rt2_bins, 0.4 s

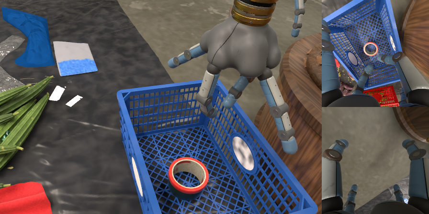R 497 0 231, 0 0 -100, 0 100 0, 195, tips 0 -110 179, 109 0 179, 0 109 179, -109 0 179. L 105 442 251, 0 1 -100, 34 -94 -1, 27, tips 0 24 179, 146 0 157, 0 -23 178, -146 0 157. Camera -222 719 595, 68 -31 -66, -34 -94 9

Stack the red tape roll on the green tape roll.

1 128 128 128 128 128 128 0 128 128 128 128 128 128 128 128 128 128 128 128 128 128 128 128 128 128 219 128 128 128 128 128 128 128 128 128 128 128 128
